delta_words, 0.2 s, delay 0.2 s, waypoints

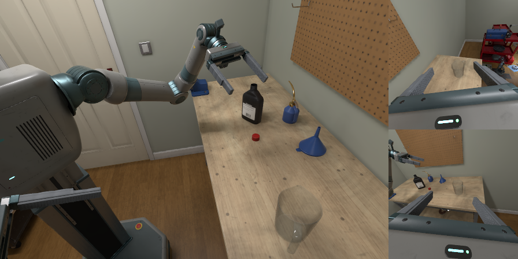R -201 328 159, 83 38 40, 30 29 -91, 128. L 140 303 602, 42 43 -79, -88 -2 -48, 128. Camera 718, -7 62 78, 99 11 0

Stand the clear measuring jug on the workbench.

R right 0 tipaway 0 L right 23 down 69 near 61 tipaway 6 tipleft 3
